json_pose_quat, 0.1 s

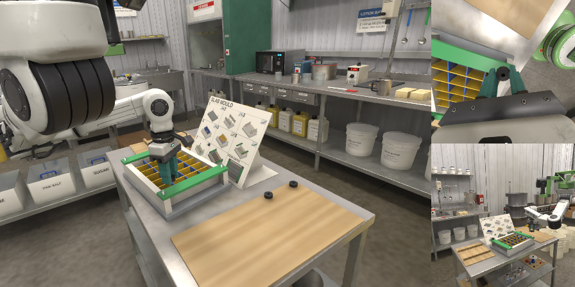R 534 224 148, 0 0 -100, -80 -60 0, 29. Base. Camera 331 -412 526, 46 79 -39, 85 -53 -7
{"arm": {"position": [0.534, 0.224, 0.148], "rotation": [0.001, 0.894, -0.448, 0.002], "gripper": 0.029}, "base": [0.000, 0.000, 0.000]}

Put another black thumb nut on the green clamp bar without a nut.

{"arm": {"position": [0.512, 0.238, 0.148], "rotation": [0.001, 0.933, -0.360, 0.002], "gripper": 0.000}}
